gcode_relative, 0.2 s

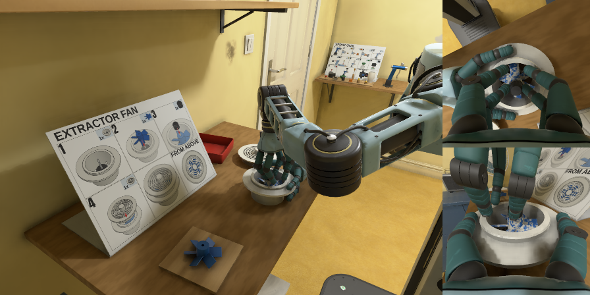R 404 223 43, 39 92 -11, 92 -39 1, 112, tips 20 -68 130, 19 71 129, -19 70 130, -19 -70 129. L 393 247 79, -17 8 -98, 43 90 0, 23, tips 18 19 131, 19 -20 131, -19 -17 130, -19 16 130. Base. Camera 162 936 520, 46 -77 -45, -85 -52 2

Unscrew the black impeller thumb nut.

T2 G91 G1 X-0.5 Y-7.4 Z0.2 A0.3 B-0.1 C24.3 S22.6
